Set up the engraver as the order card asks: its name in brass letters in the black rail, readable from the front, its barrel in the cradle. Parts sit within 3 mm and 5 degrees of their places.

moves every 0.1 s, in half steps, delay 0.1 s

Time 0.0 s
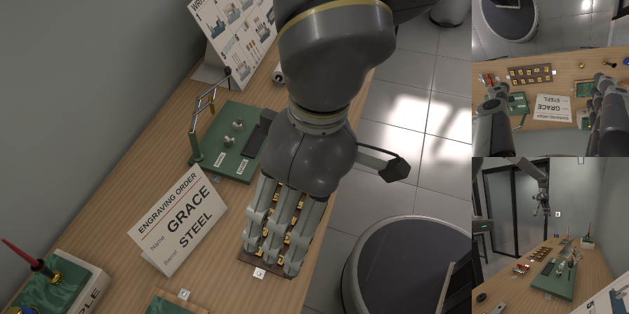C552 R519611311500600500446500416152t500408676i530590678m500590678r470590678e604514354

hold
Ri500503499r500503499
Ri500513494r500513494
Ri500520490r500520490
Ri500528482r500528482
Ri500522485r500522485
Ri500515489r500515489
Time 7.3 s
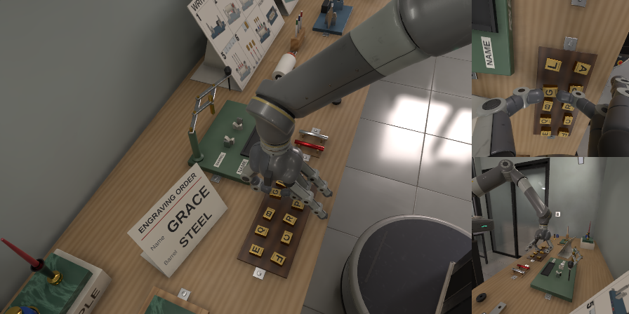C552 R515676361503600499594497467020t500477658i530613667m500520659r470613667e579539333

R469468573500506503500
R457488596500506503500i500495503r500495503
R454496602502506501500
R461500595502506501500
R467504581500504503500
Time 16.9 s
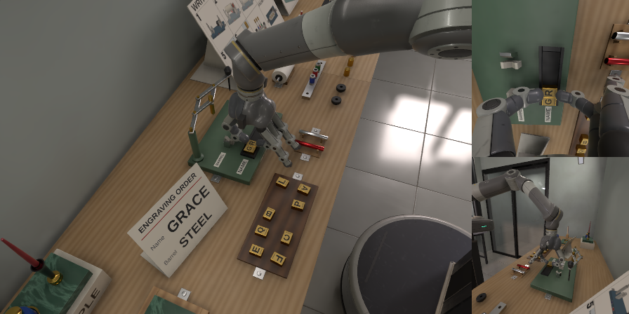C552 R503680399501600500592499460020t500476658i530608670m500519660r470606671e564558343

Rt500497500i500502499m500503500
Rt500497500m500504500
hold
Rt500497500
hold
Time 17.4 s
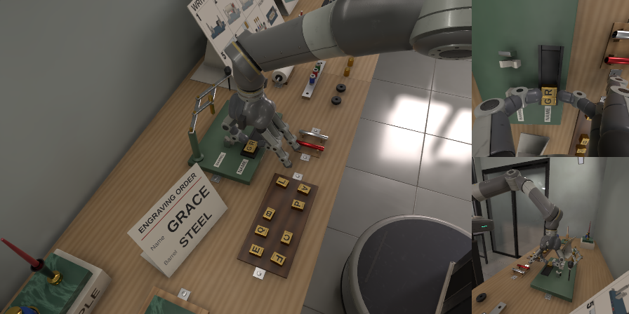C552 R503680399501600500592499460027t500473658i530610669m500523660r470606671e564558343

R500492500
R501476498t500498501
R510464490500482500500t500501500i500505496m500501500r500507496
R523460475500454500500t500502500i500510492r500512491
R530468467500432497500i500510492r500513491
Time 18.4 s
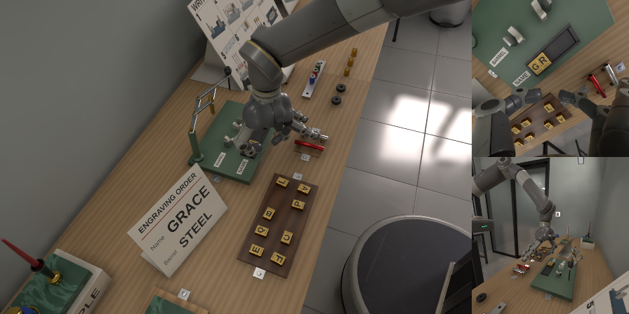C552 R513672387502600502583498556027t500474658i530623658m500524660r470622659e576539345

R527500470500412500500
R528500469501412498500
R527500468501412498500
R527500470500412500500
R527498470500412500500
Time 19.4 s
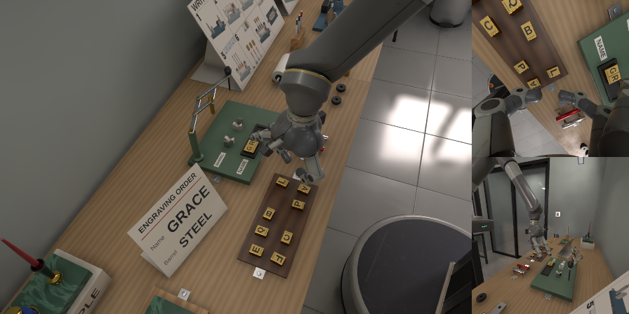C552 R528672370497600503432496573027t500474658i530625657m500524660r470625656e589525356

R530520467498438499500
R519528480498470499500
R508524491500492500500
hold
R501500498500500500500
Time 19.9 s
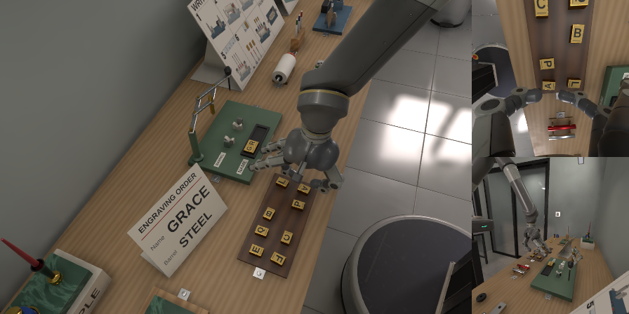C552 R532678365497600502413496550027t500474658i530625657m500524660r470625656e588525358

hold
hold
R502516501
R503530500500498500500
R503532500
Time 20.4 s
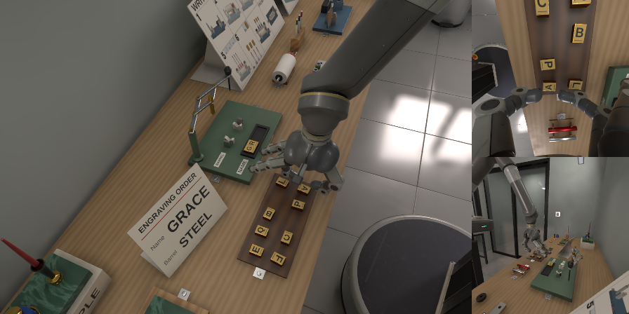C552 R533681365497600502413496549027t500474658i530625657m500524660r470625656e586527358

R500526500500498500500
R500516500
hold
hold
R502498501
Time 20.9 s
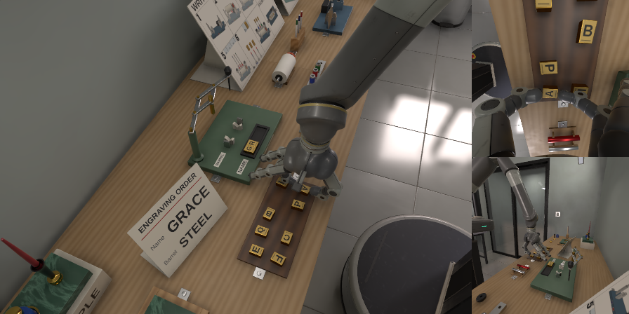C552 R533685365497600502413496548027t500474658i530625657m500524660r470625656e583529358

hold
hold
Rt500505500m500495500
hold
Rm500495500
Rt500499500m500499500
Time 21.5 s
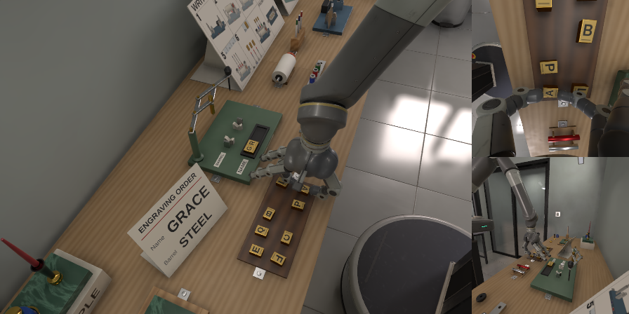C552 R533684365497600502413496549021t500477658i530625657m500521661r470625656e584529358

Rt500500499i500498502m500496498r500497503
Rt500501498i500493506r500493506
R500492500t500502499m500495498r500493506
R500474500i500492506r500493506
R496454505500514500500t500503499i500492506r500493506
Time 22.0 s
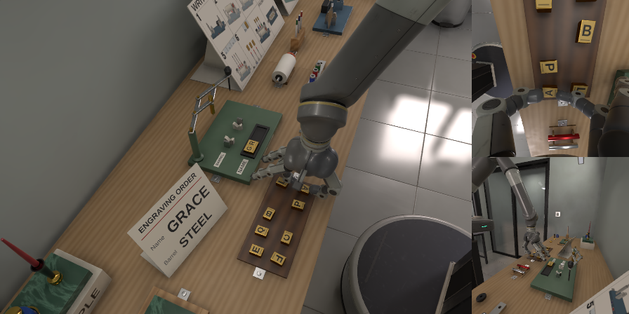C552 R533682365497600502413496549020t500476658i530618663m500520660r470619662e585528358

R491440514500542500500i500492506
R482446524498566499500i500492505r500497502
R476468532498582499500
R472488537498590499500
R472498537500592500500i500497502r500497502
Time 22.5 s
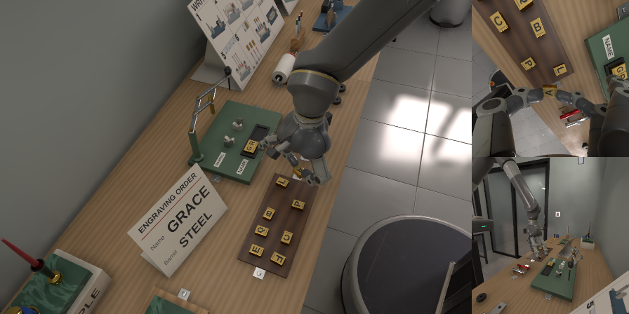C552 R528671372499600502459498591020t500476658i530607670m500520660r470613666e589525354

R475500536500592500500
R475500536500592500500
R472500537500592500500r500497502
R472500537500590500500
R474500538502590501500
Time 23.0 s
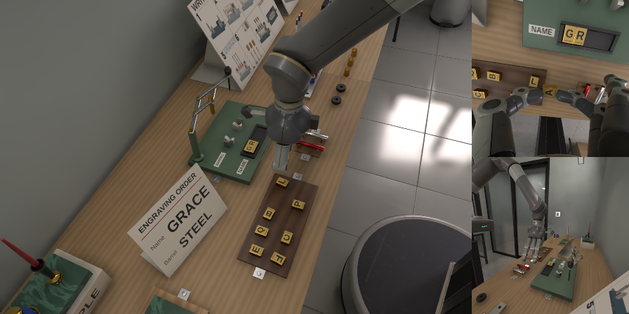C552 R521671382501600502546498589020t500476658i530605671m500520660r470609669e582532348

R475500539502592501500
R475500536499592502500
R474500538499592502500
R474500538502590501500
R474500538502590501500
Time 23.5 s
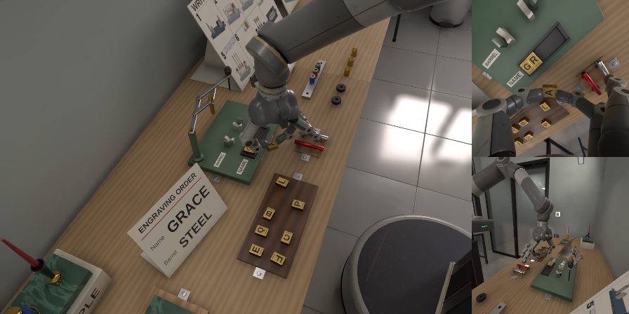C552 R513671393502600500598498520020t500476658i530605671m500520660r470609669e574542344

R471502541500586503500
R465506552500578503500
R468512549502556501500
R478522533500526500500
R490520515
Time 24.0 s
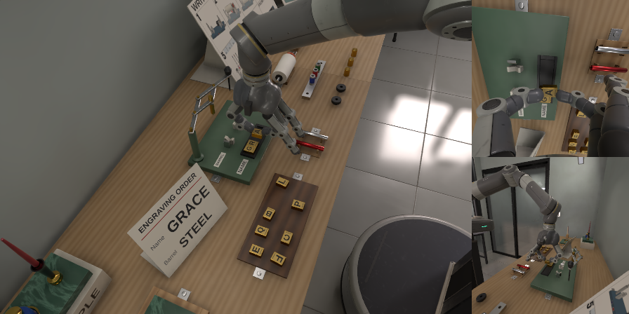C552 R505674404501600500592499460020t500476658i530605671m500520660r470609669e566555345

R498510506
hold
hold
hold
R498508499
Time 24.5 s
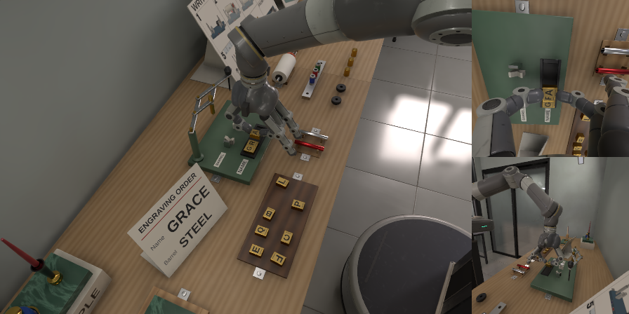C552 R505676405501600500592499461020t500476658i530605671m500520660r470609669e565555346

R498516499
R498518499
R498514499
R500510497500502500500
R500506497
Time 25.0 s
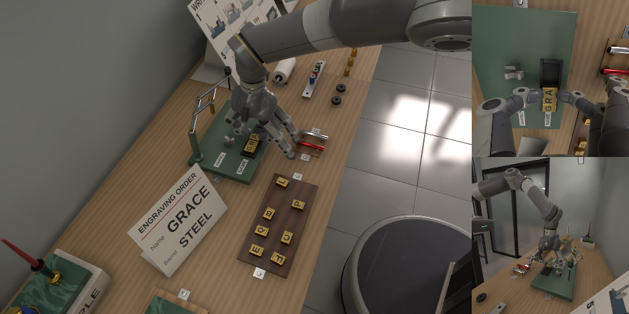C552 R504680404501600500592499460020t500476658i530605671m500520660r470609669e564558346

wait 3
Rt500502499m500498499
Rt500501500m500499500
Rt500498500m500502500
Rt500497500m500503500
Ri500501499m500504500r500501499
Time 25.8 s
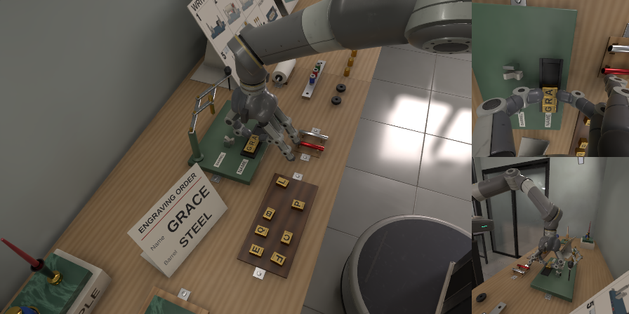C552 R504680404501600500592499460021t500476658i530605671m500520660r470609669e564558346

Ri500510493r500508494
Ri500515490r500512491
Ri500514491r500512491
R501492498i500510492r500509493
R501476498t500501500i500505496
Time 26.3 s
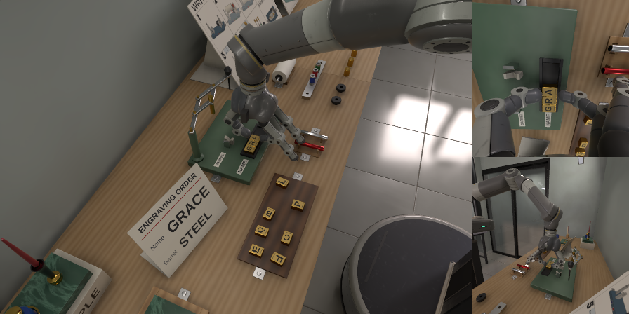C552 R504680404501600500592499460027t500473658i530620661m500524660r470620661e564558346

R504464483500494500500i500505496r500503498
R510460454500484500500
R517468423500464500500i500503497
R522486398500438500500r500501499
R525498385501420498500
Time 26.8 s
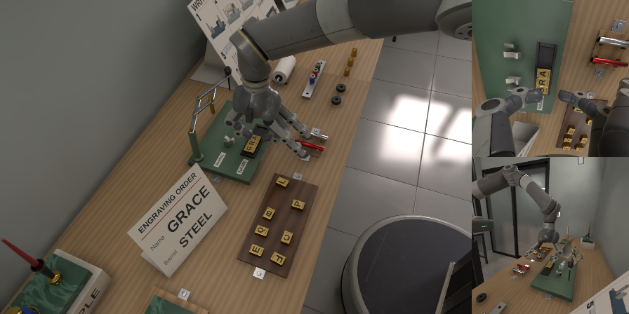C552 R507671391500600500598500480026t500474658i530624657m500524660r470623658e572547338

R526500381500414497500
R526498381500414497500r500502498
R526500384500414500500
R526500384500414500500
R527500382500414497500
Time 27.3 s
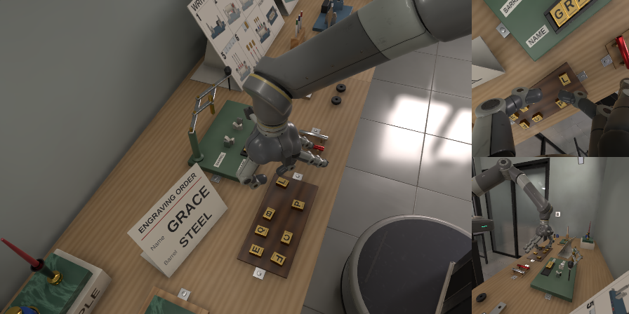C552 R514671359500600501581499559026t500474658i530624657m500524660r470623659e584536329

R524504390500428497500
R520514407498452499500
R515522435500474500500
R508528465500490500500
R503522487
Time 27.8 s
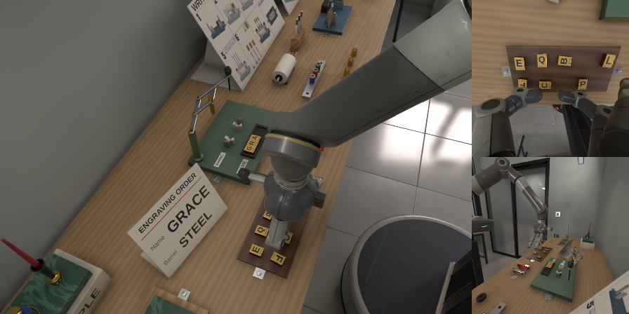C552 R520675334501600503542497591026t500474658i530624657m500524660r470623659e588536323

R501510498
hold
hold
hold
R498516499
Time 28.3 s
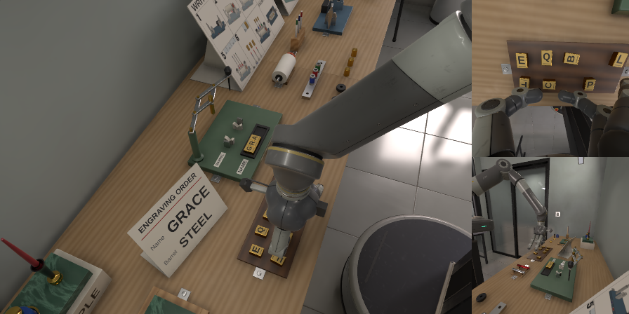C552 R520677333501600502542498591026t500474658i530624657m500524660r470623659e587537323

R498532499
R500534500
R500526500
R500514500
R500504500
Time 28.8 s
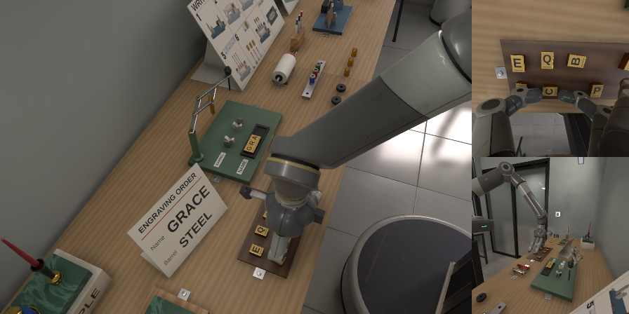C552 R520684333501600502542498591026t500474658i530624657m500524660r470623659e584541322

hold
hold
Rt500505500m500494500r500502498
hold
hold
Rt500500499m500498499
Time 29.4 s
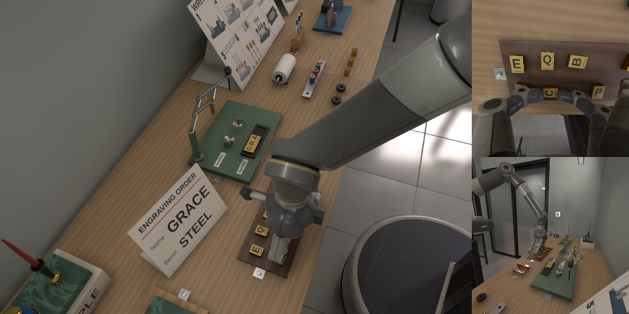C552 R520684333501600502542498591021t500477659i530624657m500521661r470622659e584541322

Rt500501498i500496503m500495497r500500499
Ri500493506r500497503
R500492500t500503499i500492506r500495504
R500474500t500503499i500492506r500496503
R498452512500504500500i500492506
R496434533500514500500i500493505r500496503
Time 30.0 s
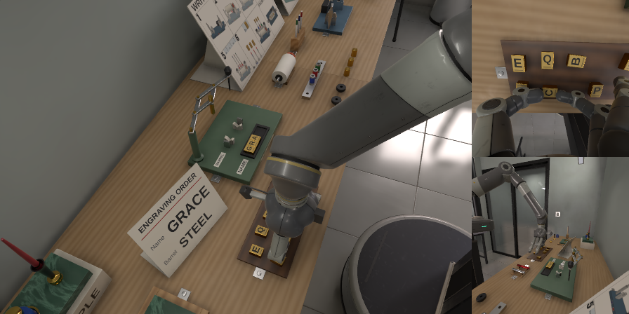C552 R520680333501600502542498591020t500476658i530615664m500520660r470616664e586538323

R489442566500536500500i500493505r500495503
R483470603498562499500i500494504
R479494623498580499500r500496502
R476502630500588500500r500495503
R478500630500588500500
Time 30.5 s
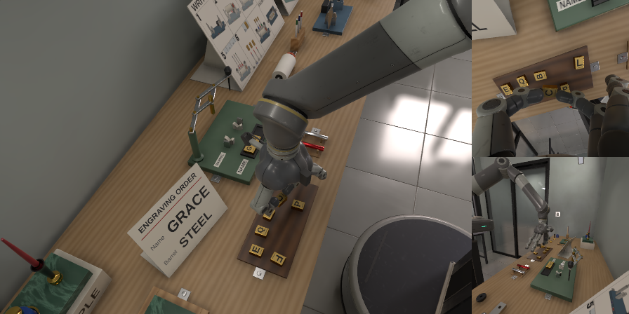C552 R515671358502600501582498557020t500476658i530606670m500520660r470610668e582538330

R480498628502588501500
R478500630502586501500
R478500630502586501500
R479502623502572501500
R483506608502548501500
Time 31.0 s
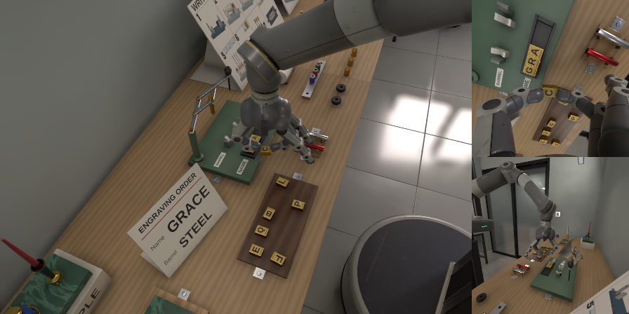C552 R509671393502600500597498476020t500476658i530606671m500520660r470606670e570549341

R487512582500526503500
R492522548
R498520522
hold
R500502500
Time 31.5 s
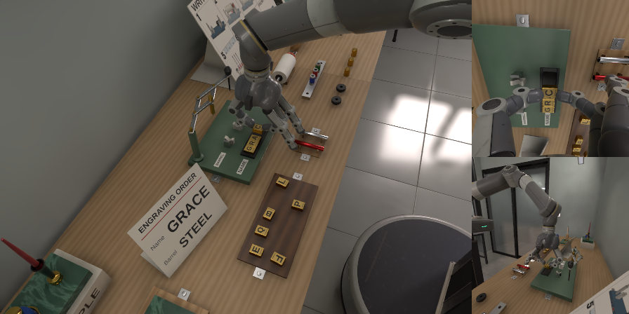C552 R507675409501600499592499460020t500476658i530606671m500520660r470606670e565555348

R500500500500500500500
hold
hold
R501508498
R501518498
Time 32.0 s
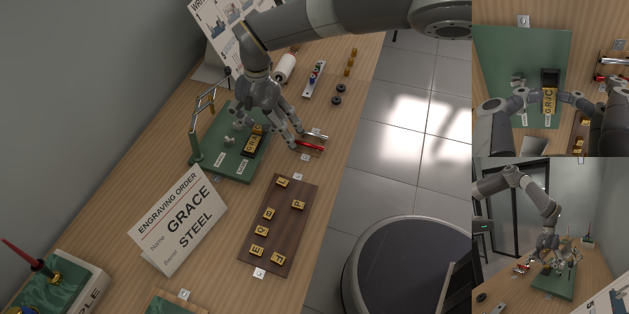C552 R507675409501600499592499460020t500476658i530606671m500520660r470606670e565555349

R500520500
R500514500
R500510497
R498506496
hold
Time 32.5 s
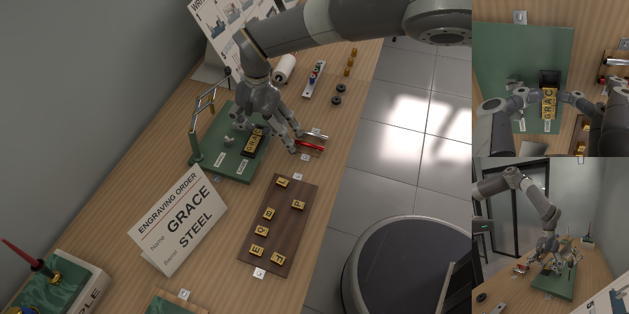C552 R507680409501600499592499460020t500476658i530606671m500520660r470606670e563558349

hold
hold
R500500500t500502499m500498500
Rt500500499m500499500
Rt500498500m500502500
Rt500497500m500503500
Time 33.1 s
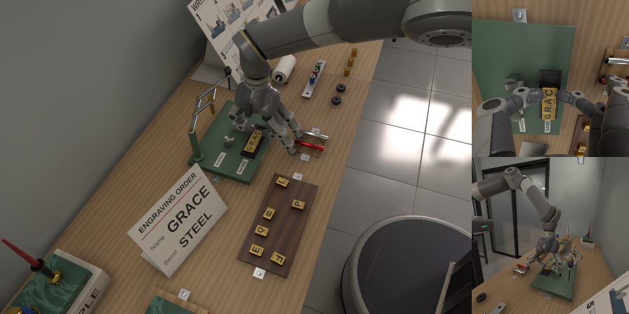C552 R506680408501600499592499460020t500476658i530606671m500520660r470606670e563558349

hold
Ri500509494m500503500r500509494
Ri500514491r500513491
Ri500515489r500514490
R500492500i500510492r500510492
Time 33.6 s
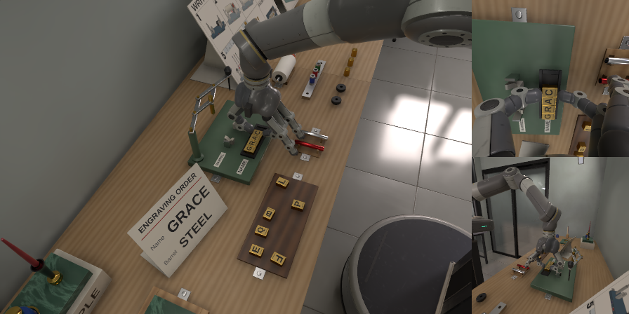C552 R506680408501600499592499460027t500474658i530616664m500523660r470615664e563558348

R501476498t500501500i500506495r500507495
R501464483i500504497
R499460455
R497468425r500501499
R495484400500500497500r500501499
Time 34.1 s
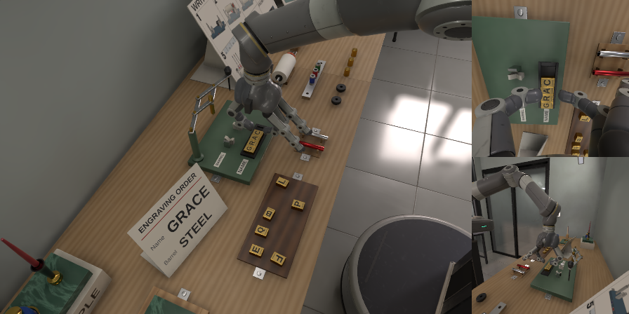C552 R506672402500600499592500460026t500474658i530624658m500524660r470624658e568552342

R495498387
R493500383i500502498
R495500384498502499500
R496500382
R496500382500500497500
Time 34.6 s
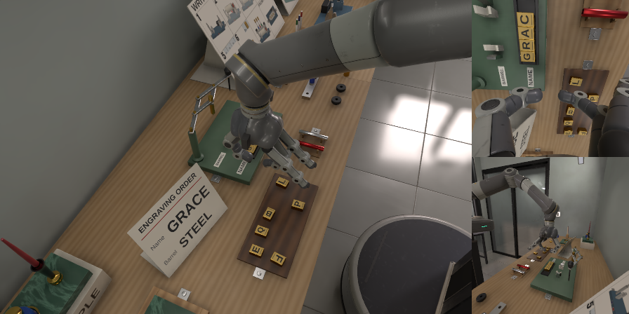C552 R505671370502600499591498459026t500474658i530623659m500524660r470624657e575551323

R494500381500500497500
R493500383
R495500384
R497506394498500499500
R497516409e514526457
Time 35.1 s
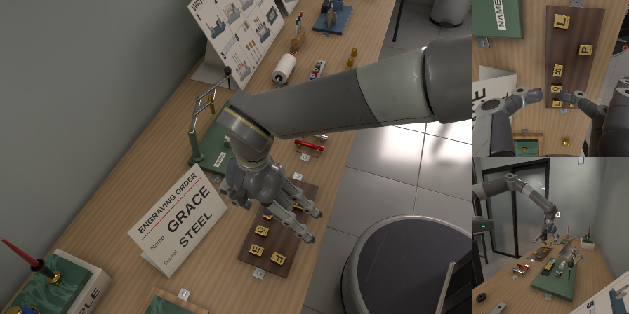C552 R503672337503600499591497459026t500474658i530623659m500524660r470625657e583554308

R495524437e509538458
R498528467e504536470
R500522490
R500508500
hold
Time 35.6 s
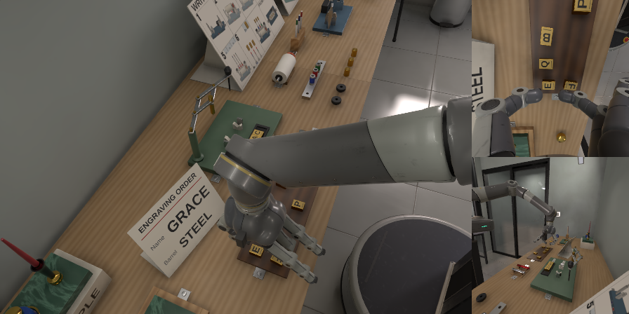C552 R503677326504600499591496459026t500474658i530623659m500524660r470625657e584561302

hold
hold
R499516502500498500500
R499530502
R499534502500498500500
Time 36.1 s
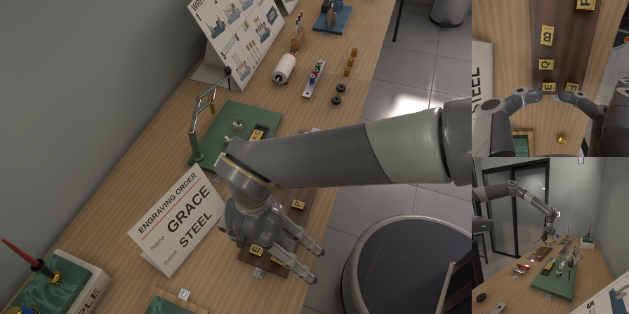C552 R503681326504600499591496460026t500474658i530623659m500524660r470625657e583563302

R500528500
R503514500
hold
R500500500
hold
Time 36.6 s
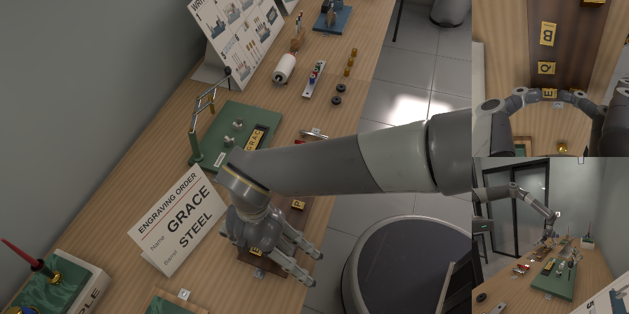C552 R503684326503600499592496460026t500474658i530623659m500524660r470625657e582565302

Rt500504500i500502498m500496500
Rt500505500m500495500
Rm500495500
Rt500499500m500499500
Rt500500499i500501499m500496498r500497503
Rt500501498i500497502r500493506
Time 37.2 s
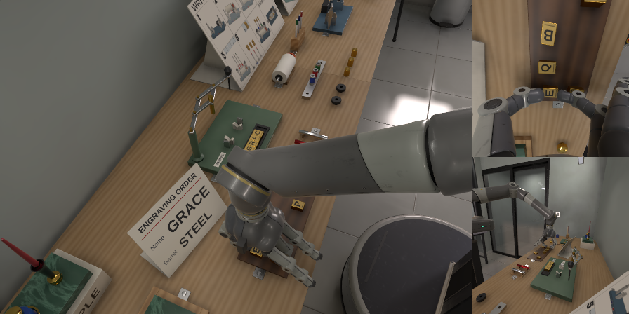C552 R503684326503600499592496460021t500477658i530622659m500521661r470625657e582565302

R500498500t500502499i500495504m500496498r500493506
R500482500i500495504r500492506
R500464503r500492506
R502442520t500503499r500492506
R504434542i500501499r500492505
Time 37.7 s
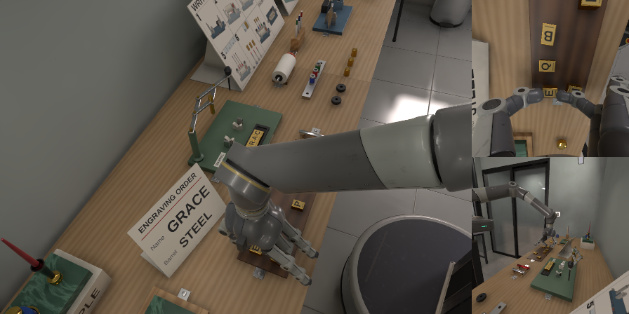C552 R503679326503600499592497460020t500476658i530613667m500520660r470614666e583560303

R506454580500500500500
R508482613
R509498627500500500500m500496499r500498501
R509500627
R509500627
